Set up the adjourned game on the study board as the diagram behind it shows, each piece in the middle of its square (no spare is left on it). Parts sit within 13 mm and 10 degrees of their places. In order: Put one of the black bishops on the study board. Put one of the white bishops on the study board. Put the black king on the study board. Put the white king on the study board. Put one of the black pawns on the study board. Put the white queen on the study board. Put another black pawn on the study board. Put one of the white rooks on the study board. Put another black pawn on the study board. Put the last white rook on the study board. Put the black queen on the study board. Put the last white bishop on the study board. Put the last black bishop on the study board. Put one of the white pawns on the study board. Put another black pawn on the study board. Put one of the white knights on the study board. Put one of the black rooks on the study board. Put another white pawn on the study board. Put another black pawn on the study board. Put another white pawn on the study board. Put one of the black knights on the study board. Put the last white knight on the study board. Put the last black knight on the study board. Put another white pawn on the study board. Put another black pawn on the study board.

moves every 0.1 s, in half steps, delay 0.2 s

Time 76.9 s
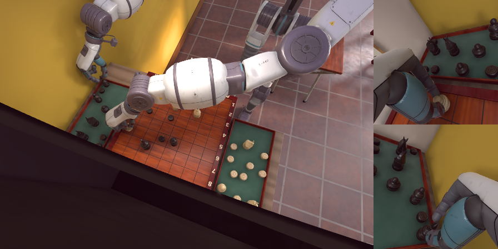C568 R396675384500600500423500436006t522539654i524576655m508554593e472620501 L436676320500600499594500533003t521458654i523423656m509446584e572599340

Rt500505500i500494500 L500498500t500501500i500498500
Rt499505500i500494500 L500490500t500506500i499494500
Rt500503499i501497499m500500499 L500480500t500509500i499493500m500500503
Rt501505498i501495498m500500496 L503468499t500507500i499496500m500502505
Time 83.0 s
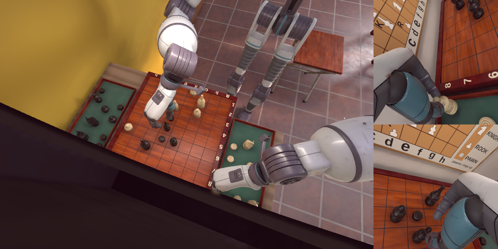C568 R475662323500600500423500436014t521534653i523582655m508554590e490643450 L531670262502597477599500511000t521456653i524427655m509446586e662589299

R454482521 L450448590
R444488526m500500502 L448452596e467492497
R433494533 L447456598e461492496
R423498536 L450458597
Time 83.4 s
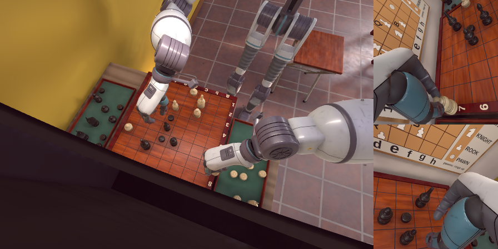C568 R465658327501600500423501436014t521534653i523582655m509554593e486640453 L521658281502597477599500511000t521456653i524427655m509445584e658587299

R413502540 L450462597
R408506543 L448464596
R405508544 L447468598500502500500e441500504
R405510544 L447472598e437500504
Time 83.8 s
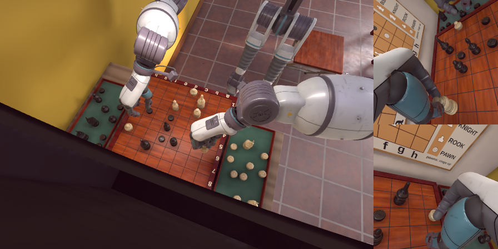C568 R450659334501600501423501436014t521534653i523582655m509554593e480636462 L512651298502597477599500511000t521456653i524427655m509445584e649587299

R405512544e473472545 L448474596e433502508
R408514543499498502500 L450482597e429508512
R408514543 L450486597e428508516
R407514545 L450492597
